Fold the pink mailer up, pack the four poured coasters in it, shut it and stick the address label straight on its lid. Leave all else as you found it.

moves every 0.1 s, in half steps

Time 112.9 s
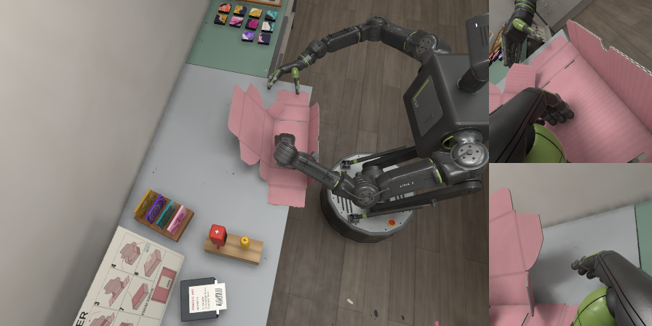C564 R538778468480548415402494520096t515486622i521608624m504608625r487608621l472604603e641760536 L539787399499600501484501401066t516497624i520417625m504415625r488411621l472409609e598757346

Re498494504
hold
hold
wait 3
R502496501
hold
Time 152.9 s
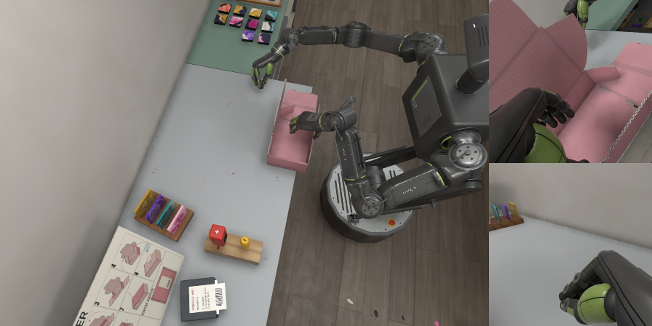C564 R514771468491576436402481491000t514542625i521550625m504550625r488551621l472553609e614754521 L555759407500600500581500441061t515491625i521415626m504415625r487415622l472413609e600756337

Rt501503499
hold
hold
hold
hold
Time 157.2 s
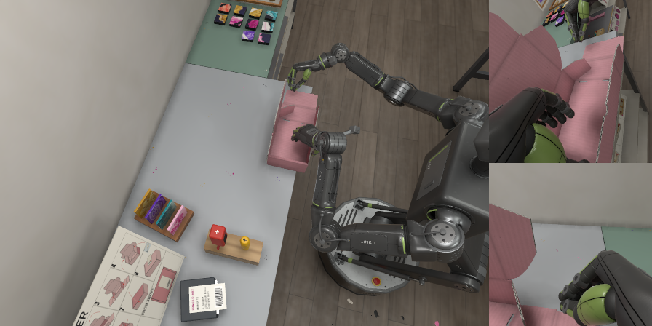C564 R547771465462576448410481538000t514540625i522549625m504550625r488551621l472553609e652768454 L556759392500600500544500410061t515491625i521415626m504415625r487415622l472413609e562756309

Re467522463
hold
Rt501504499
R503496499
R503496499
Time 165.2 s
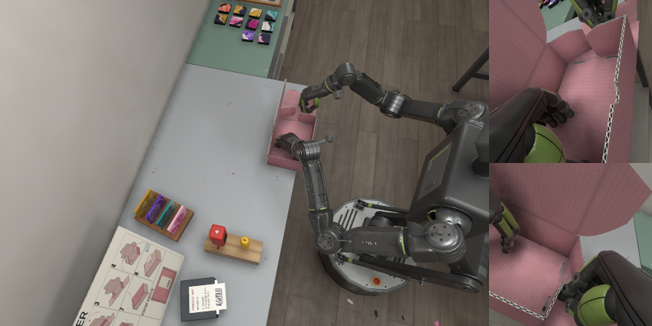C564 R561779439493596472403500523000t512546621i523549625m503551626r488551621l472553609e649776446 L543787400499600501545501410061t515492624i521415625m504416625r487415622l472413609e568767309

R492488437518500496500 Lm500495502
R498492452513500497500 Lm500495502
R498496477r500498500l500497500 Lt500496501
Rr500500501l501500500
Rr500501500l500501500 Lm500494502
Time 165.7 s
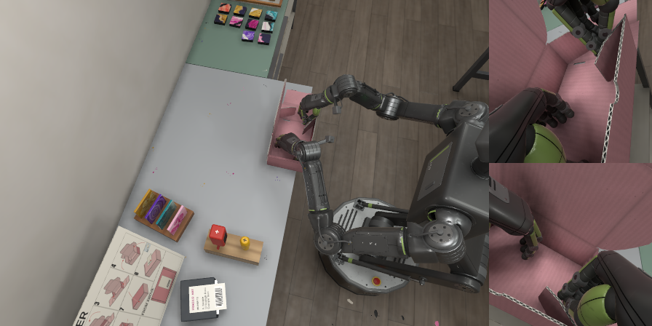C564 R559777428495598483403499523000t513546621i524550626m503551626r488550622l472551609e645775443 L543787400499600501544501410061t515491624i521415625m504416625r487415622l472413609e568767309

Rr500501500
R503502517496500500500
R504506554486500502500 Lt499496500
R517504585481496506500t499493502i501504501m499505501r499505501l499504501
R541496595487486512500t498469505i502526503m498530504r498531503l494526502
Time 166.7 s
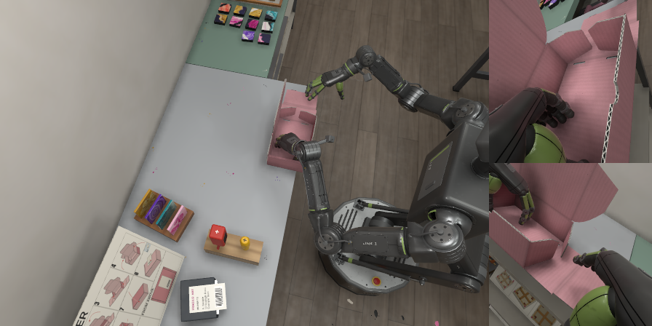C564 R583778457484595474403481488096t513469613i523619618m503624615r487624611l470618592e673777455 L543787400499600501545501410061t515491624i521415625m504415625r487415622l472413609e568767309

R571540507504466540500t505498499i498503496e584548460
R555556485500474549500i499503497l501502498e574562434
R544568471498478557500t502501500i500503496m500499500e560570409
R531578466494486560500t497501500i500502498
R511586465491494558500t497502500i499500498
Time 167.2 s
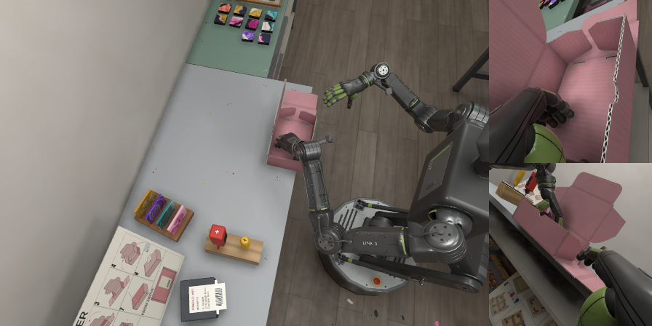C564 R596791455452581468425443468096t518468612i522624613m504625614r487625610l471620589e691793436 L543787400499600501545501411061t515491624i521415625m504415625r487415622l472413609e568767309

R489592469488502554500
R466600474484510553500
R462586478486514540500e453522442
R475544487493508519500e478508477
Lt500497500
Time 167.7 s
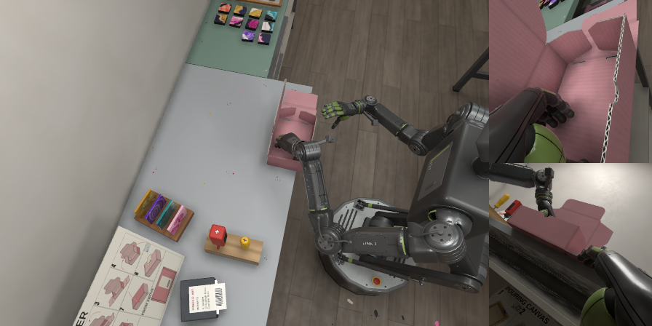C564 R590812448420547464457412481096t515470612i521623612m504624614r487625610l471620589e684801417 L543787400499600501545501410061t515491624i521415625m504415625r487415622l472413609e568767309

hold
Lm500495502
Lt500498501
R498500499500500500500
R497502501
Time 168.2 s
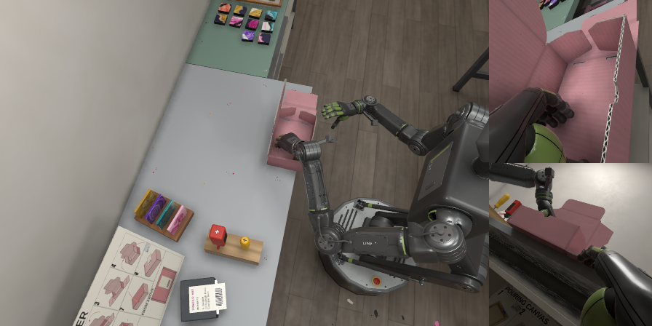C564 R590812448419547464458412481096t515470612i521623612m504624614r487625610l471620589e684801417 L543786400499600501545501410061t515491625i521415625m504415626r487415622l472413609e568767309

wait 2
R498500499 Lt500498500
hold
R496500500 Lm501495501
R474500502500508500500e498500504
R451502509500516500500e489500503 Lt500498499
R443498511500518500500e482498504
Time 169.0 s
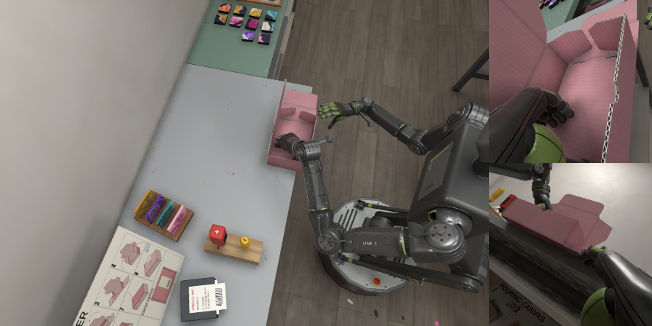C564 R586813448418547467457412482096t515470612i521623612m504624614r487625610l471620589e682801418 L543787400499600501545501410061t515491625i521415625m504415626r487415622l472413609e568767309

R446492508499516502500t500503502i500497503m500497502r500497503l501497503e480498503
R461480505498510508500t500505503i500499501m500497501e484498501 Lt500498500m500495501
R474466502497502514500t500513507i500494503m501495502r500494504l501495504e486498506
R480458503497492514500t501522509i500489504m501493502r500495503l500496503e481494520
R482458504496484512500t501525509i500487505m501494502e472486533 Lm501497501
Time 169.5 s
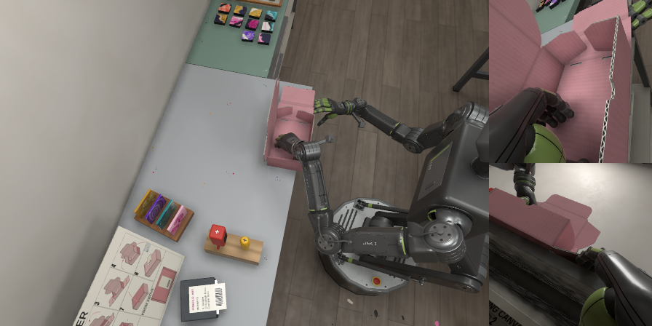C564 R575807451412539471463408488096t515482619i521617616m504616617r488619614l472615594e677801420 L542787400499600501545502411061t515490624i521415625m504414625r487415622l472413609e568767309

R480460503498478508500t501520506i500490504m500497501r500498502l500499502 Lt500500501
R481460502501474503500t500515503i500493503m501500501r500498502l500498502 Lm501498501
R481458497503470499500t500511501i500495503m501501501r500497502l500497503
R482458495505470496500t500509500i500495503m502501502r500497502l500496503 Li502500501m501499502
R484458492506476492500t500508500i500493503m502500502r500496503l500495504 Lt499501500
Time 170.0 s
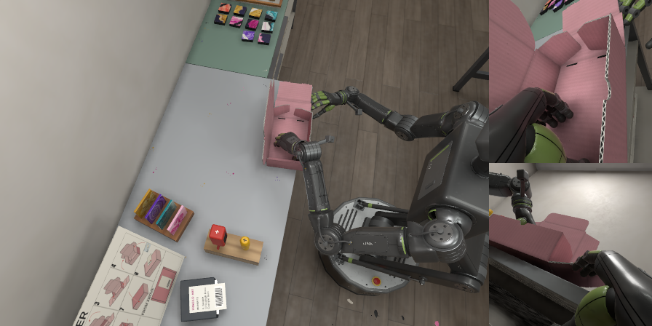C564 R572799452418535454469406484082t516507625i521605621m501604620r487613618l472612596e669794432 L542785401497600503545504411061t515490625i519415625m504413625r487415622l472413609e568767308

R485458486511484488500t500507500i500493503m503501503r500497502l500495504 Lm501500502
R486456479515490483500t500510502i500486506m503493504r501490502l500490506 Li503500501
R489456478518494482500t499481499i501500502m502503503r501492501
R489470477r501495500 Li504498501m502499501
Ri500508498m505514501
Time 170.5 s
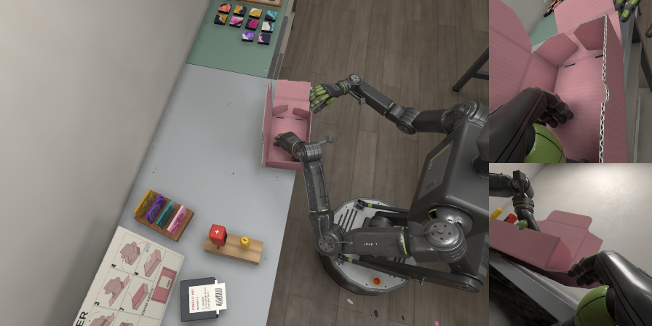C564 R571790453426547452459412476074t515501626i521593627m500588625r487596622l472600604e671792437 L541784400496600505546507411060t515491625i519417625m504415626r487415622l472413609e568767307

R487494478506492496500i500509498m506517501r501503499 Lm502499500
Ri500510498m506519501r502504499 Li505497501
Ri500510497m507520499r502505499
Ri500510497m506520498r502506499
R489492481m507521497 Li506495501m500499500
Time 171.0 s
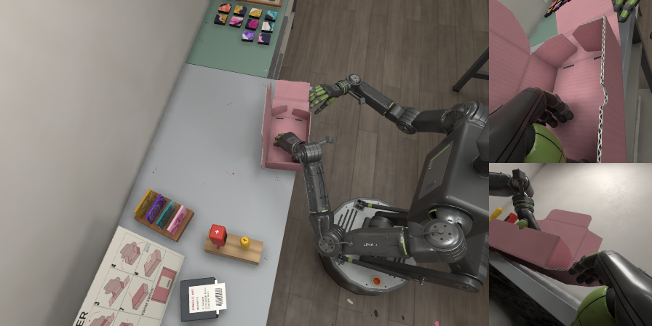C564 R571790452427548452458412476086t515494624i521597626m501592627r488598622l472600604e671792437 L541784400496600506546507411060t515491625i519418625m505415626r487415622l472413609e568767307

R490498484i500509498m507521497r501505499
R493504487m508522496 Li507494501
R494508490m509521496 Lm499500500
R495508493i500497501m509521496 Li508494501
R496508494i499495502m509521496
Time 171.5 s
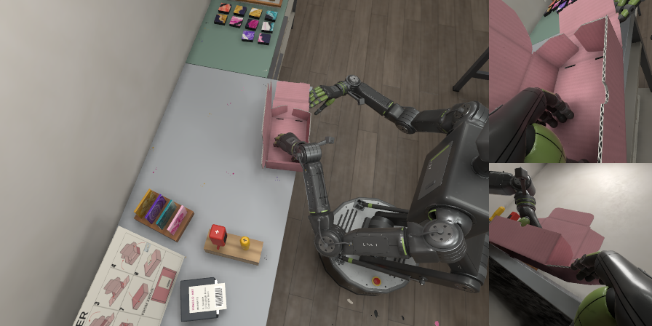C564 R571793453428549451458413475093t515494624i522606624m504598626r489602621l472600604e670791437 L541785400497600505546506411060t515491625i520417625m505414625r487415622l472413609e568767307

R498506495i499493501m508520495r499501499 Li508493501
R500506496i499493502m507520495
R504506497i498492502r499500500
R514500494i497490502 Li505494501m499501500
R524496492i497489502m505520494r499500500 Lt501501500
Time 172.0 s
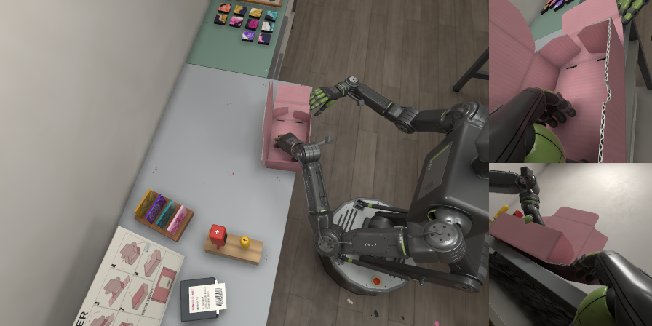C564 R573797454428549451458413474094t515494624i523606624m506599626r488601621l472600604e670791437 L541786400498600504546504411061t514491625i524415626m504415625r487415622l472413609e568767308

R531492489i497488502
R533490488i497488502 Lt503499500
R535490489i499496501m503518495r500502500 Lt503499500i498495500m501500500
R534490490503498504500i501504500m503516496e535504498 Lt501494500i495499500m501501500
R523492494i501506500m500512497e524502501 Lt501492500i495503499m501502500
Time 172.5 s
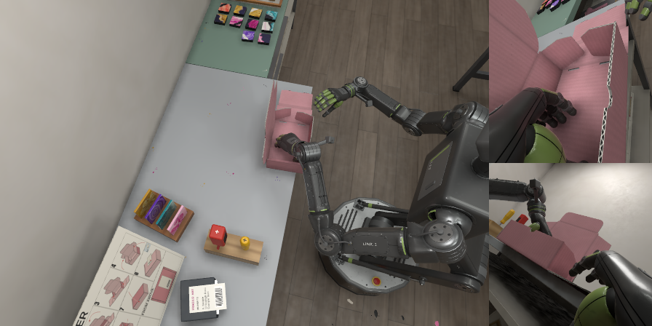C564 R582796452428550451459413472096t515494624i520596626m510617621r487602621l472600604e679793436 L543787400499600502544502410063t514492624i524413626m504415625r487415622l472413609e568767309

R508500497m495488503r501499500 Lt501488500i497508499m500503500
Rm494483504 Lt502486500
Rm496485503 Lt502489500i499504500m500502500
R497496501500500496500t500504500i501497499m498498501r500495500l500503499 Lt502493500i499501500m500501500
R487472512504506475500i501496500m499493501l501498502 Lt501495500i499500500
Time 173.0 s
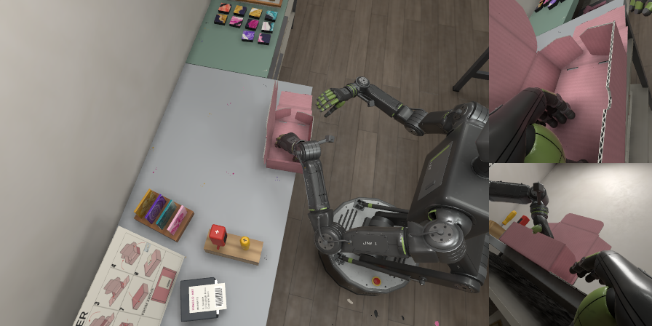C564 R583796452429550451459413472092t515494624i520600626m504602625r488601621l472600604e680793436 L543787400499600501544501410059t514491624i522418625m504416625r487415622l472413609e568767309

R474442525508512453500t500506500r500494500 Lt501497500i499499500
R466426532510514440500t500505500i500495500m500494500r500495500l501495503
R462426530511516438500t500506500i500496500m500492500r500494500l500493503 Lt502498500m500500501
R452436527513520439500t500505500i500497500m500495500r500494500l500492503 Li500498500
R442448522512524441500t500506500i500496500m500491500r500494500l500495502 Lt502499500m500499500
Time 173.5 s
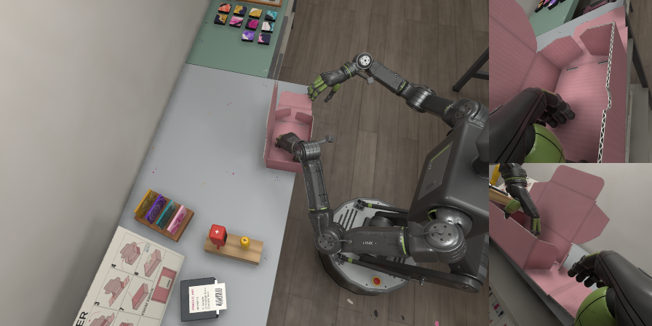C564 R575781460459585466418450473074t515503624i521592626m504592625r488590621l473591609e678776457 L543787401499600501544501410059t513491624i521418625m504416625r487415622l472413609e568767309

R423466515515530445500t500506500m500495500r500495500l500496501
R402484506517534448500t500505500i500492500m500495500r500495500l499497500
R386496500520538452500t500505500i500491500m500495500r500495500l499498500
R379504495522538453500t500505500m500495500r500495500l499496499
R396508492518532460500t500505500m500495500r500495500l499497498
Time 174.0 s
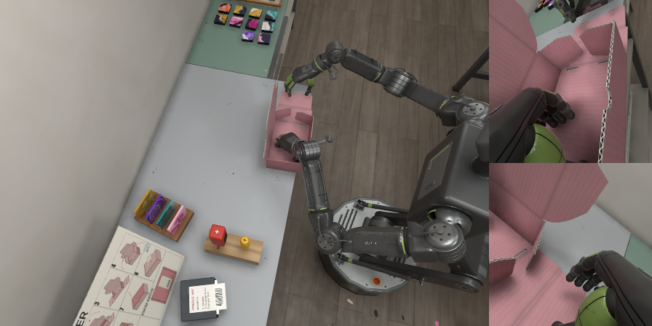C564 R550778463498599487400498499056t515511624i521582626m504584625r488582621l473583611e645756458 L543787400500600501544501410059t514491624i521418625m504416625r487415622l472413609e568767309

R416508493516526468500t500504500i500495500m500495500r500495500
R433512495515522474500t500504500m500495500
R461524493511514483500t501507499i500495499m500498499
R490540493506508492500t500502500i500499500m500498500 L501518494
R506540496 L503514495
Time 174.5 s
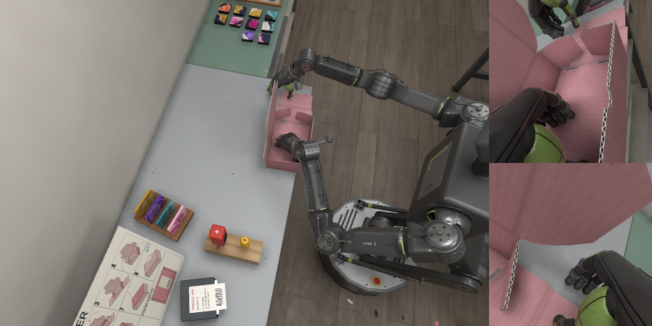C564 R536782462516599496403517517044t515518624i521576625m504578625r488578621l472580609e625744445 L543787400500600501544501410059t514491624i522418625m504416625r487415622l472413609e568767309

R510530498 L502512496
R515516497500500500500 L502510496
R522508493
R530508495499506497500
R536508496499510497500
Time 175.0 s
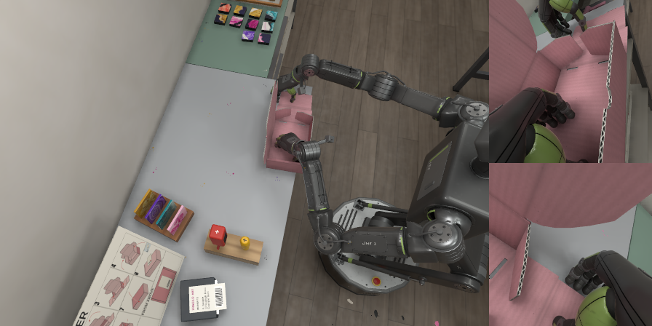C564 R540787462516599497403516520046t515517624i521578626m504578625r488577621l472580609e630750448 L543787400500600501544501410059t514491624i522418625m504416625r487415622l472413609e568767309

R538508497499514497500
R537506499499514497500t500504501i500494500m500495500r500496500l500495500 L500510496
R521486506496510498500t500504500 L500514496
R502462514491506504500t500504500r500495500l500494500 L500518496
R493460510481506520500t500505500i500493500m500499500r500496500l500494500 L500520496
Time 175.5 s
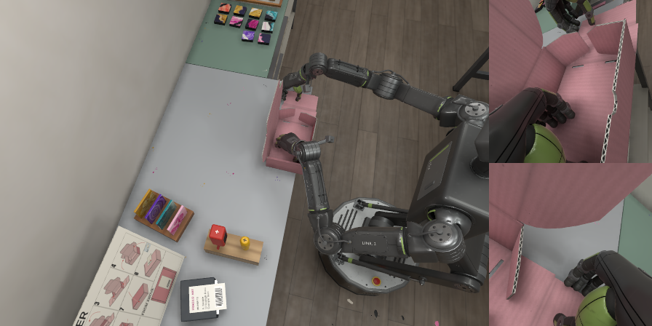C564 R546785462514599494405515529040t515520625i521574626m504576626r488574621l472575609e635752452 L543787400500600501544501410061t514492624i522418625m504416625r487415622l472413609e568767309

R496476503472508533500t500504500i500493500m500501500r500496500l500494500
R503490499465510543500t500504500i500493500r500496500l500495500
R505496496460510547500t500505500i500493500r500496500l500495500
R506502492459512549500i500493500r500496500l500495500
R506504492459512549500t500505500i500493500r500496500l500495500
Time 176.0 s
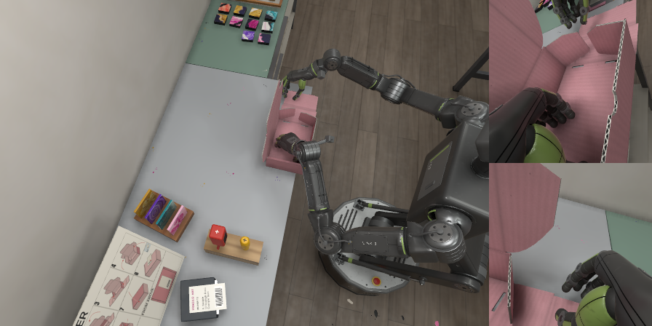C564 R545780461478591465407491535028t515526625i521564626m504576626r488568621l472567609e649766455 L543787400500600501544501410061t514492624i522418625m504416625r487415622l472413609e568767309

R505502496475508532500t500505500i500493500r500496500l500495500
R501500498t500505500i500493500r500496500l500495500
R499498497496500503500t500505500i500493500r500496500l500495500
Rt500505500i500494499r500496500l501495500
R499500497500500500500t500505500r500496500l501495500
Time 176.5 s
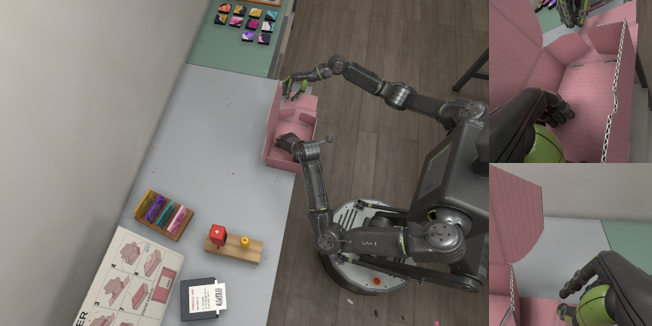C564 R545780460460578452411480542015t515534625i521552626m504576626r488561621l472558609e654772453 L543787400500600501544501410061t514493624i522418625m504416625r487415622l472413609e568767309

Rt500505500r500496500l500495500
Rt500505500r500496500l500496500
Rt500505500r500496500
Rt500503499i499498500m500498500r499500500l500505500
Rt501515494i499492497m500494499r499500500l500505500
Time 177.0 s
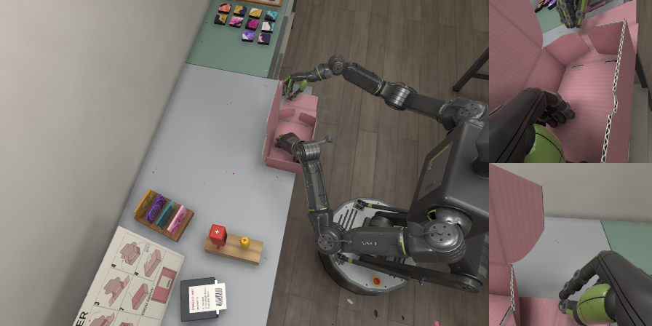C564 R545780460460578452411480542009t515540625i521552626m504576626r488556621l473554609e654772453 L543787400500600501544501410061t514493624i522418625m504416625r487415622l472413609e568767309

Rt500503500i500499500m500494500r500496500l500499500
Rt500502500m500495500
Rt500498501i500502500m500490501r501500500l500499500
R497500479502498501500t500495500i500505500m500487500r500504500l500505500
R492500449506498501500t501499500i500501500m500494500r499500500l500502500
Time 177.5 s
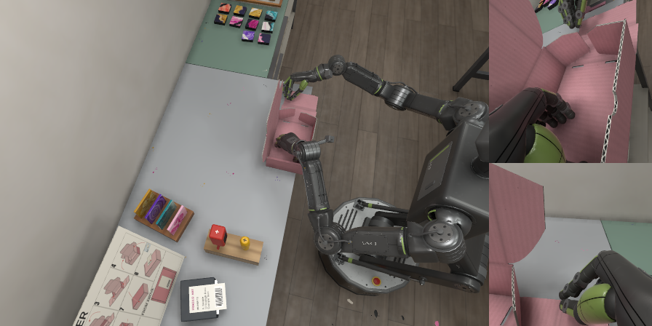C564 R545780459460578453411480541002t514540625i521551626m504563626r488555621l472556609e654772452 L543787400500600501544501410061t514493624i522418625m504416625r487415622l472413609e568767309

R492500433513498502500t501504499i500499499m500493499r500496500l500497500
R494496432515498501500m500494499
R498494434518500500500
R499492436521504502500m500495500
R494492441520506506500t501503499m501500500
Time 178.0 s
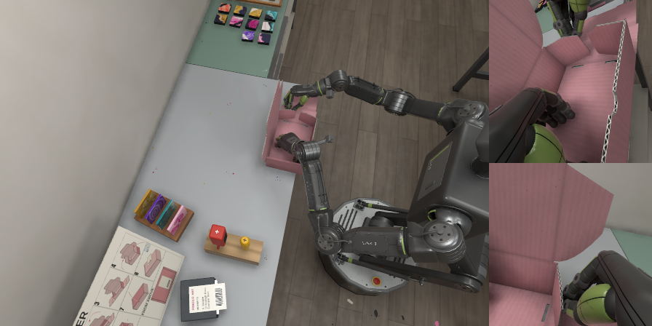C564 R544779441459584465412472538000t514540625i521549625m504554625r488551621l472553609e655777448 L543787400500600501544501410061t514493624i522418625m504416625r487415622l472413609e568767309

R488492444516506508500t502513496i499495498m500498499
R483494451511508514500t503525489i499489495m500495497
R479496458506508519500t506537480i498482491m500492496
R478498469501508521500t506533482i498484491
R477498479496508521500t506527486i498487493m501495497
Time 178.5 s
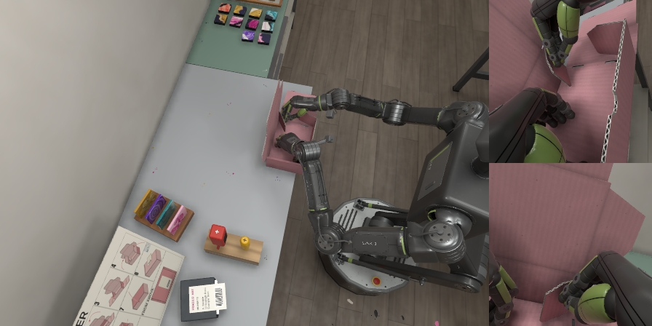C564 R539778430445580476420457541000t512549622i521546624m503553625r488551621l472553609e653784439 L543787400500600501544501410061t514492624i522418625m504416625r487415622l472413609e568767309

R483500489497506514500t508528484i498486492m501492496
Rt507524488i498488494m501493497
R512498513501494485500t505515492i500492496m501495498
R532496534503484459500t504507496i501496499m501498499
R546492559504478448500t502498500i500501501m501500500 L502522496
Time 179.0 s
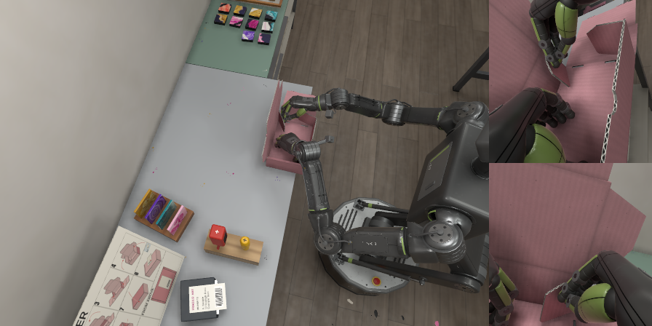C564 R540778431452584474416463539000t513550621i523547624m503554625r488551621l472553609e652781443 L543787400500600501544501410061t514492624i522417625m504416625r487415622l472413609e568767309

R553490576503480450500t501496501i499502501m500500501
R568494573500484460500
R584500556496488469500i500501500
R577506517494490477500t501499500
R552510473495492484500i501502501m500500499
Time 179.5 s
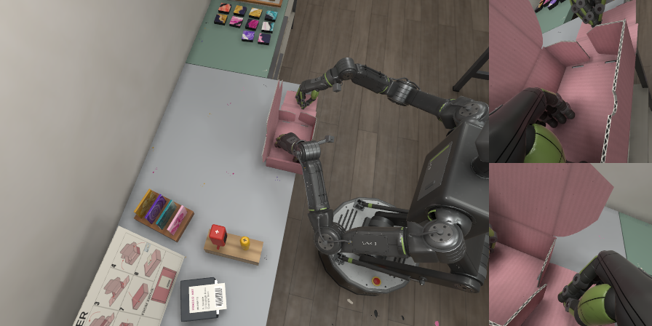C564 R558778447485594470404493528000t512546622i522547625m503555626r488551621l472553609e657769457 L543787400500600501544501410061t514493624i522418625m504416625r487415622l472413609e568767309

R516506447501496489500m500499499
R484498440509498491500i501503501
R473492439513500493500
R479490440511500497500
R492490444507500499500
